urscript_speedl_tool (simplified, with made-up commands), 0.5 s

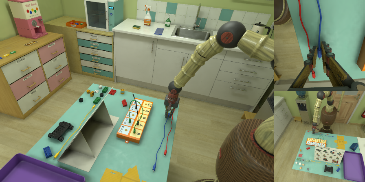R 281 859 873, 5 99 14, -94 0 33, 12. Base. Camera 887, 4 60 80, 100 -6 0

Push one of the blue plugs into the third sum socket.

speedl(in_tool([0.003, 0.069, -0.088, 0.00, 0.63, 0.27]), a=5)
rq_move(254)
set_base([0.000, 0.000, 0.000])
